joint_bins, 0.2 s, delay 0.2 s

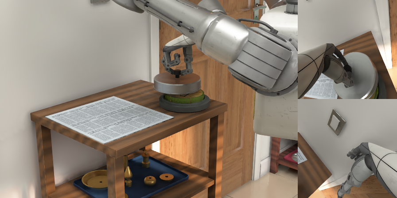R joints 74 85 -33 93 -95 92 -153, 584 -381 330, 0 0 -100, 100 0 0, 104, tips 9 -10 133, 25 112 135, 7 113 135, -11 113 131. L joints 113 9 -88 114 71 -89 133, 447 -222 99, 1 0 -100, -100 -4 -1, 10, tips 17 -33 122, 18 -68 123, 7 -48 67, -11 -47 60. Torso joints 547. Camera -114 1210 546, 40 -86 -33, -91 -42 -1

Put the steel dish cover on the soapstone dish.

128 128 128 128 128 128 128 255 128 128 128 128 128 128 128 128 128 128 128 128 128 128 129 130 128 127 130 0 128 128 128 128 128 128 128 128 128 128 128 128 128
